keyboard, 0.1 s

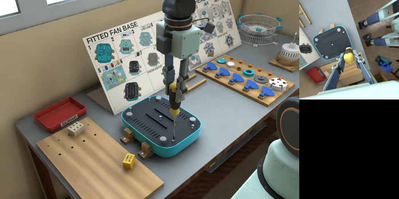R 63 439 635, 0 100 0, 58 0 -82, 31. Base. Camera 1469, -1 59 81, 100 1 0

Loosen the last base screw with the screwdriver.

> f3 e1 x9
